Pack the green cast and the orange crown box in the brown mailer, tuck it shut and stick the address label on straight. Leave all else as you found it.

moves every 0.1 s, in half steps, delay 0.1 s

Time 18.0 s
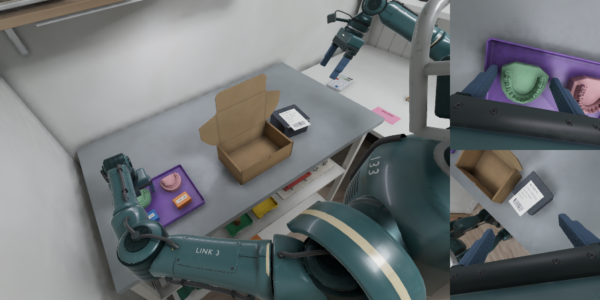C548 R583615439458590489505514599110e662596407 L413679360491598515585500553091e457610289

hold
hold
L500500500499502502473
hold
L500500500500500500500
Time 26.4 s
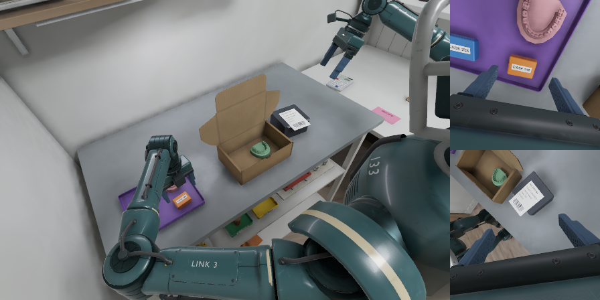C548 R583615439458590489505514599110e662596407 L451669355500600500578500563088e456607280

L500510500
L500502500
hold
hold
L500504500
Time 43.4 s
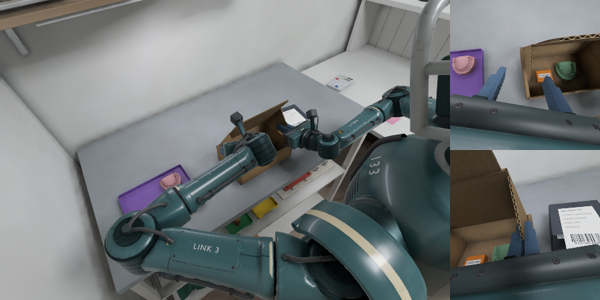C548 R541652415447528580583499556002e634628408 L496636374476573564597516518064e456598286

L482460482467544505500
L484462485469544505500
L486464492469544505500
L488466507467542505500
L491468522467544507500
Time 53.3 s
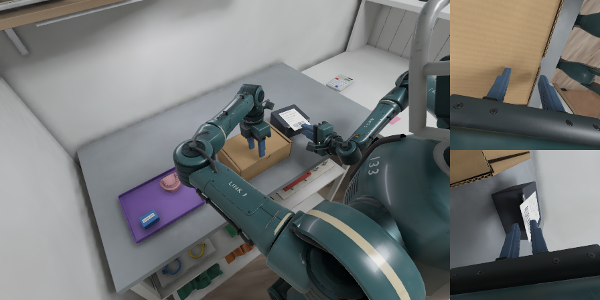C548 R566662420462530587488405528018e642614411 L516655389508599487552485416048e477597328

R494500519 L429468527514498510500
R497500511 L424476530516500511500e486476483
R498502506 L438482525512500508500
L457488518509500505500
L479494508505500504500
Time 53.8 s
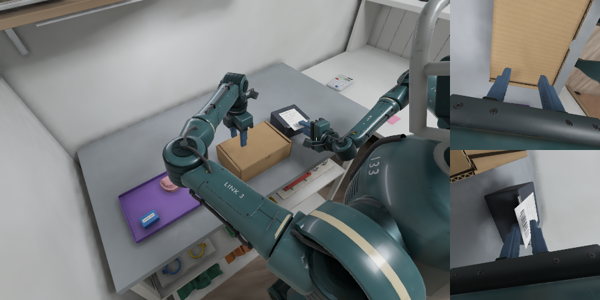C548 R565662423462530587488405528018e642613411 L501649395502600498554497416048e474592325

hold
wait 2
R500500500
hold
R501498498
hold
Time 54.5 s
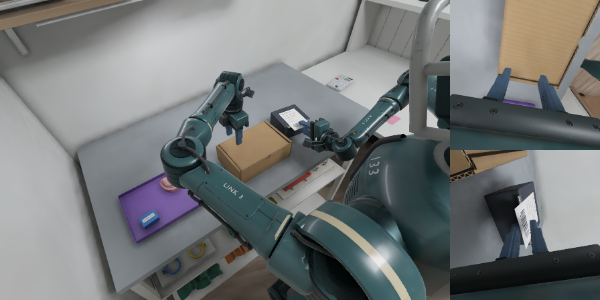C548 R565662423462530587488405528018e642613411 L499649396500600499554499416048e474592325

hold
hold
R500500500500500500482
hold
hold
hold
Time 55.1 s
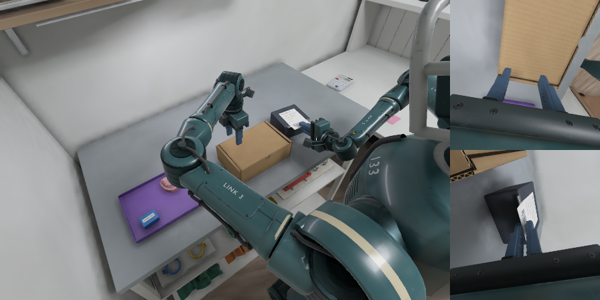C548 R565662423462530588488405527002e642613411 L499649396500600499554499416048e474592325

hold
hold
hold
hold
R501500498 L499500502500500500460
R503490497 L499500502500500500460
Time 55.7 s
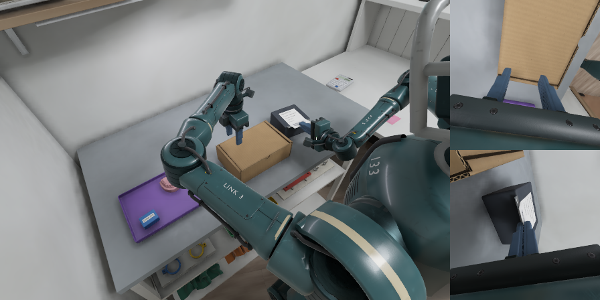C548 R565661423462529588489404527000e642613411 L499649396500600499554499416048e474592325

R504466495e508478502 L500500500500500500460
R500446494504500501500e503472505 L501500498500500500462
R485436487507498504500e488478505
R467442478508496502500e471486508
R444458463506492502500e439500507
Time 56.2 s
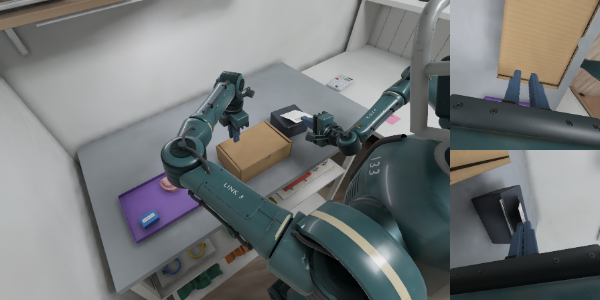C548 R564650421461527588489404525000e641608412 L499649396500600499554499416006e474592325

R425480450505490504500e413512505
R413494443505490504500e398522501
R408496439504490501500e392522493
R410498438502490501500e396522484
R412500438501492502500e401522477
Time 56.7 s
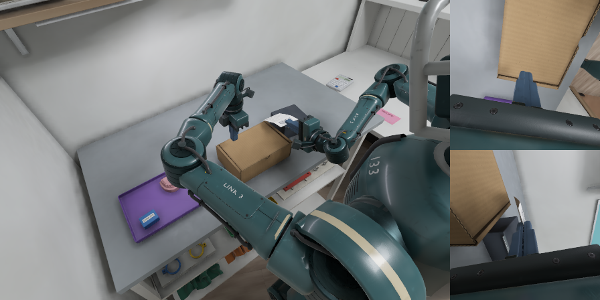C548 R543646408453523585489403520000e615613411 L499649396500600499554499416000e474592325

R414500439501492502500e407522470
R421500443502492501500e417516469
R442498456502494501500
R461498470
R481500486
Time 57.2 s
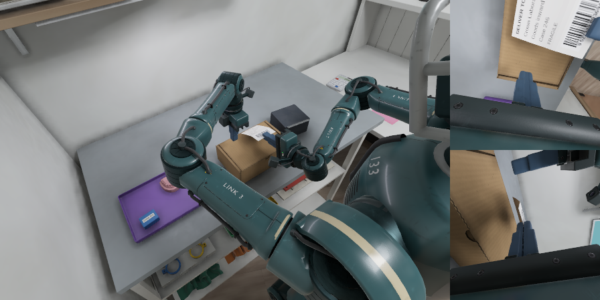C548 R524646394448521583489402517000e596617404 L499649396500600499554499416000e474592325

R493500496500498500500
R500500500
hold
hold
hold
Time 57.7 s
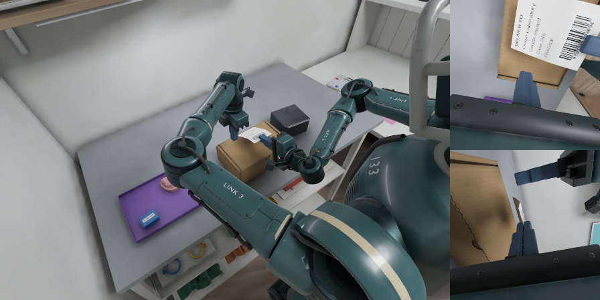C548 R522646393447521582489402517000e596617404 L499649396500600499554499416000e474592325

R500508500
R498516499 L501500502
R499526498 L509504513
R499534498 L519508527
R503536497 L534512541
R504532493 L542516554502500501500
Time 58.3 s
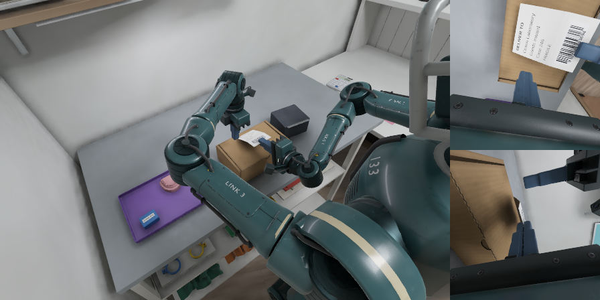C548 R522652393447521582489402517000e596621403 L502650399500600499554499416000e478593330

R504526493 L544522555
R504520495e495506494 L538528547
R503512497 L524532530
L510534516
L503532505
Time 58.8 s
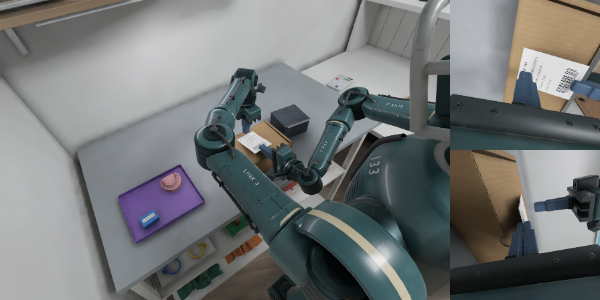C548 R523657392447521582489402517000e595623402 L511657411500600499554499416000e489598339

L501526502502498501500
R500500500 L500520500
L500514500
L500510500
L500508500
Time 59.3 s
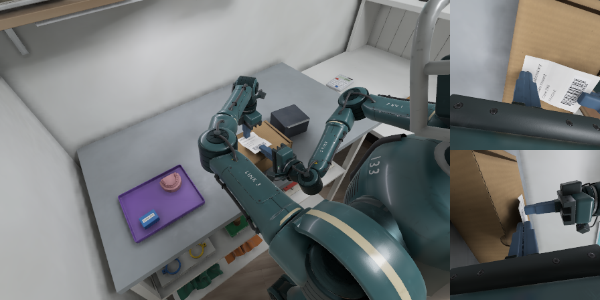C548 R523657392447521582489402518000e595623402 L511662411500600500555500416000e489600339

hold
hold
R501500498502500501513 L500508500
hold
R500500500500500500500
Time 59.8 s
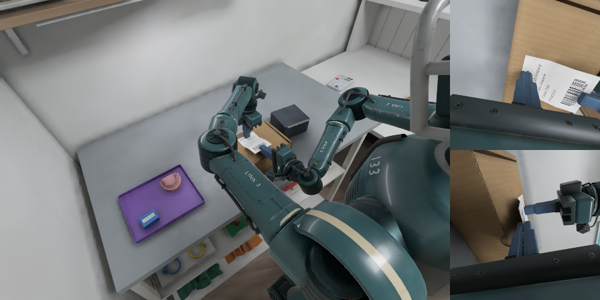C548 R523657392447520583489402517007e595623402 L511662411500600500554500416000e489600339

hold
hold
hold
R501502498
R504502493
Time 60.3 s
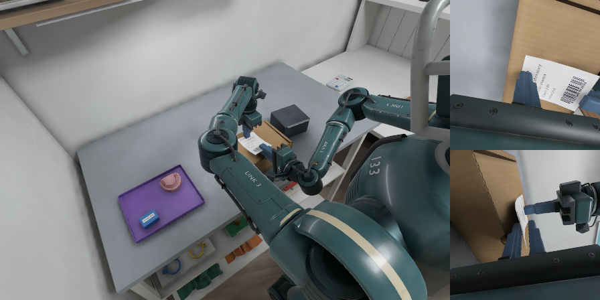C548 R523657391447520583489402517013e595623402 L511662411500600500555501416000e489600339

R511502484
R516500474
R520504466
R524510463
R519522470
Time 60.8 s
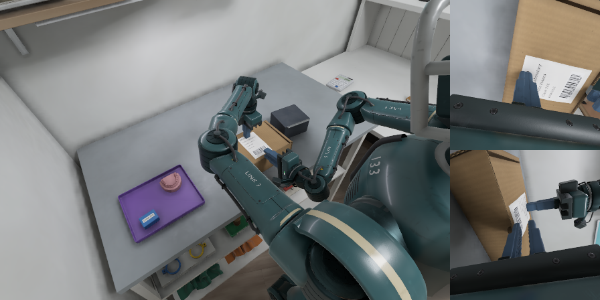C548 R527658384447520582489402517013e594626400 L511662411500600500555501416000e489600339

R511534484
R502536499
R496530507
R493520508 L501508496
R493510508 L505510491
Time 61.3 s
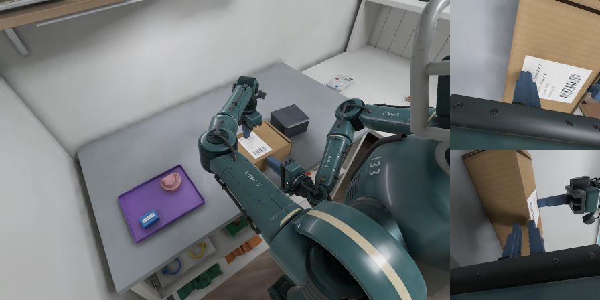C548 R528665383447520583489402517013e594631397 L511662411500600501554501416000e489600338

L511510483e488496492
L519510472
R499500502 L523512465
L526512462
L526512462
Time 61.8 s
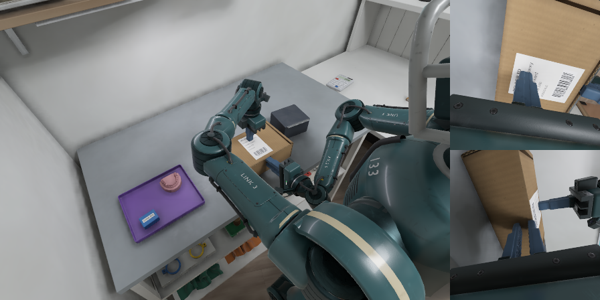C548 R528666383447520582489402517013e594631398 L515662405499600502555502416000e485599335

L526512462
R499500504500500500500 L525512459
L524512461
L526512462
L526512462
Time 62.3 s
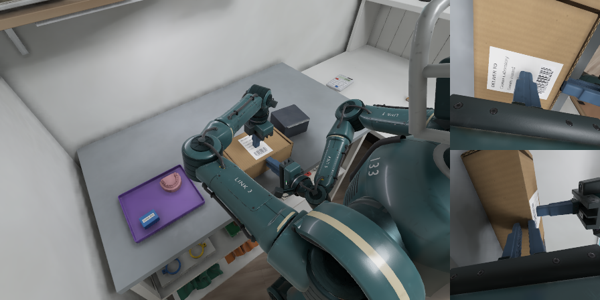C548 R528666383447520582489402517013e594631398 L520662397499600502555503416000e481599332

L522508469
L516500482
L506492508
L489486545e525488522
L476486574
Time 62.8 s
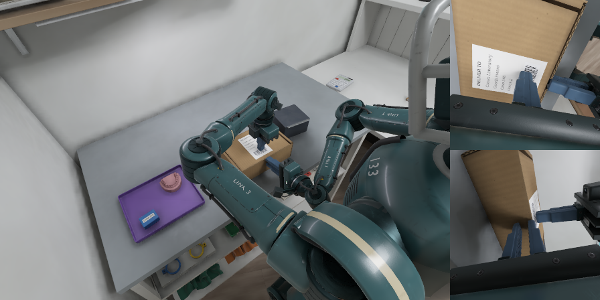C548 R528666384447520582489402517013e594631398 L522661397500600501554501416000e482598333

L467492588
L472504579
L480510554
L493514525
L505514497
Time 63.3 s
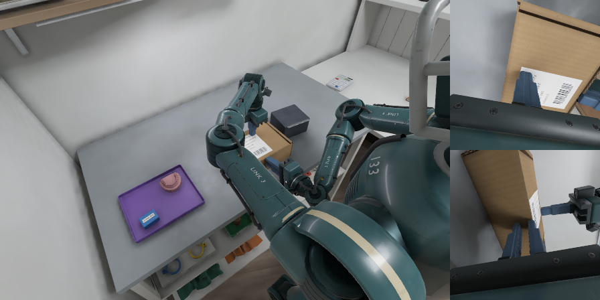C548 R528666384447520582489402517013e594631398 L516662414500600500555500416000e494600342

L515512479
L522512467
L527512460
L530512457e479498487
L528512456
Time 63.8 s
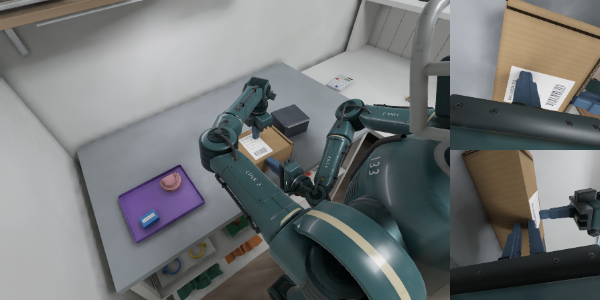C548 R528666383447520582489402517013e594631397 L521662407499600502555502416000e489599338

L528512456
L530512457
L530512457
L524508461
L514502469
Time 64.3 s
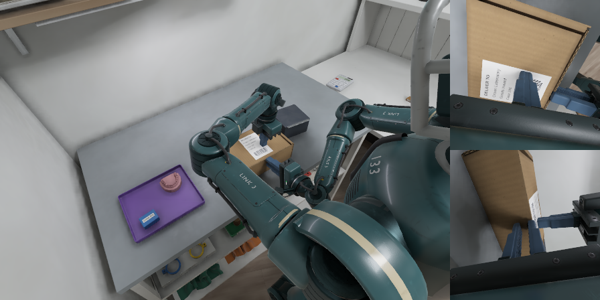C548 R528666383447520582489402517013e594631397 L526662398499600502554502416000e484599335

L494496486
L466486511
L440484532
L419490547e505494506
L419500549e510496509
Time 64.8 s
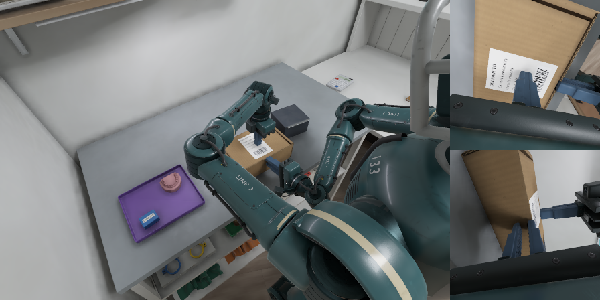C548 R528666384447520582489402517013e594631397 L516660402500600500555500416000e483598334

L431506542
L458512523
L484514504
L506512485
L517510472
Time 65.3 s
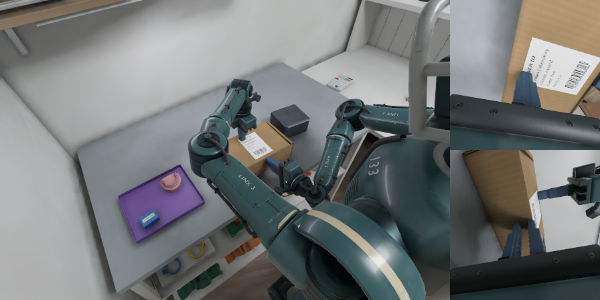C548 R528666384447520582489402517013e594631398 L507662407500600501554501416000e484599334

L524512463
L527512460
L529512459
L530512457
L530512457
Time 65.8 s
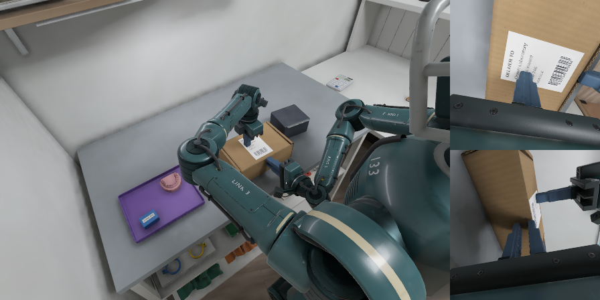C548 R528666383447520582489402517013e594631398 L513662397499600502555502416000e478599330

L530512457
L529510459e490498491
L527506460
R501500498 L522494469
R504498493 L513476479
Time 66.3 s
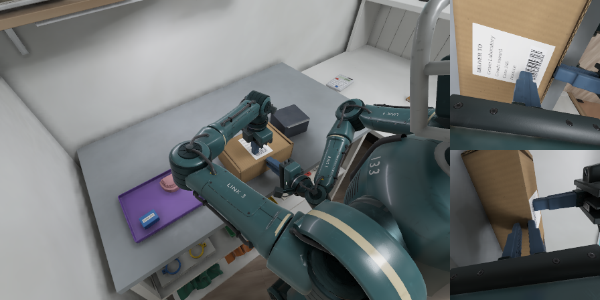C548 R528666383447520582489402517013e594631397 L518662389499600501554501416000e475598327

R508496486e506514495 L507466492
R508496486e510518495 L503470497
R507498490e508516494 L501480498
hold
hold
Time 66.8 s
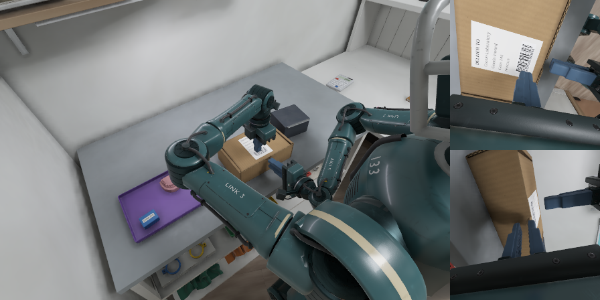C548 R530665381447520582489402517013e596634396 L519656388500600501554501416000e475595326

R500500500
hold
R502496499498500499537 L498494499500500500540
R507486498497500497500e509502505 L495484496500500500540
R511472499493500496500e516500509 L484468491500500500540
R518458497488500492500e531512507 L472452481498500499540
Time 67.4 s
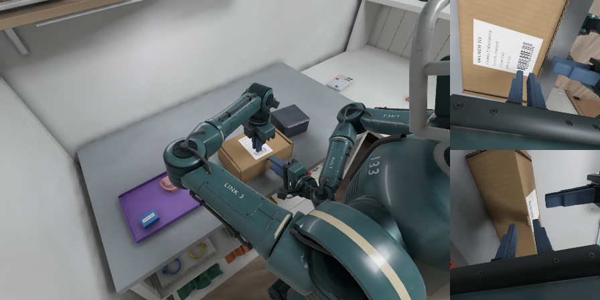C548 R531661380448525581487403521041e597634397 L516651386500600500554500416022e474593325

R522446496486500492500e549536498 L457438475500500500533
R525440495484500489500e557566477 L448436466
R525442495484500489500e552578459 L442436462
R522450496488500492500e537576446 L442438462
R516466501493500496500e523560451 L451448469
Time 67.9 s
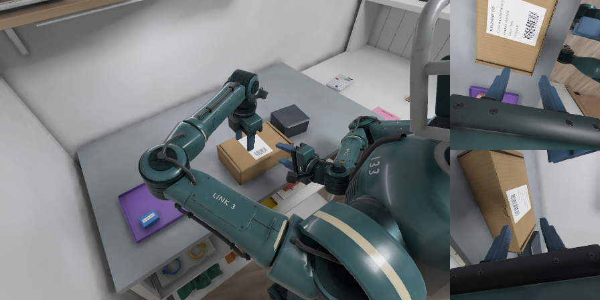C548 R537647379450539577479408533050e609649391 L504636378500600501554501416050e466586312

R508482500497500497500e510536467 L465464477
R502492501e503514484 L479480487
L491492495
hold
hold
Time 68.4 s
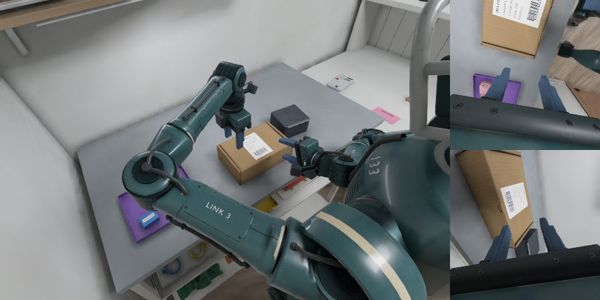C548 R538645379450540577478409534050e611654386 L499631375500600500554500416050e464584308

hold
L500500500
hold
hold
hold
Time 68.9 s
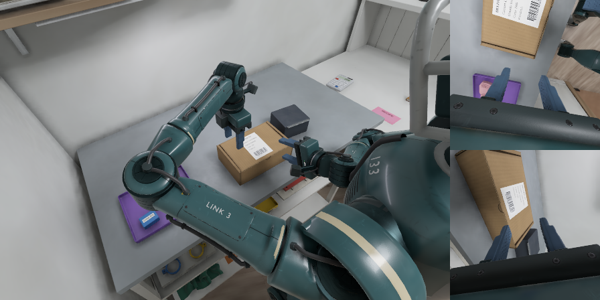C548 R538645379450540577478408534050e611654386 L499631375500600500554500416050e464584308

hold
hold
hold
hold
hold
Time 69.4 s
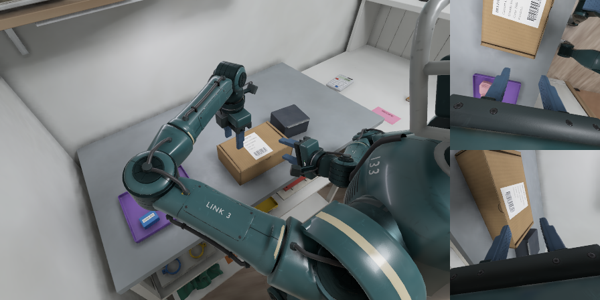C548 R538645379450540577478408534050e611654386 L499631375500600500554500416050e464584308

done
